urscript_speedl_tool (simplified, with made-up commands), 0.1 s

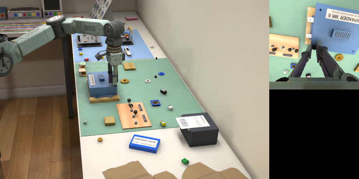R -80 705 1379, -1 100 -1, -34 0 94, 13. Base. Camera 1578, 1 48 88, 100 -2 0

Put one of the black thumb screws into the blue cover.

speedl(in_tool([0.003, -0.002, 0.001, -0.02, 0.01, 2.09]), a=5)
rq_move(247)
set_base([0.000, 0.000, 0.00])
